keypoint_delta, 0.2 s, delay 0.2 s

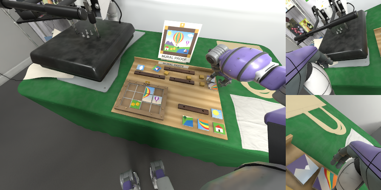R 449 482 403, 1 100 0, 98 0 -21, 62, tips 15 8 125, 24 85 125, 6 86 126, -10 40 66. L -303 112 120, 0 100 0, 28 0 -96, 96, tips 15 12 123, 21 -106 124, 4 -106 125, -13 -107 122. Base. Head -16 57. Camera 519, 0 84 55, 100 0 0

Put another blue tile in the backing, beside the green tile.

R500510501504500498496500500t500500500i500500500m500500500r500500500 L500500500 B500500500
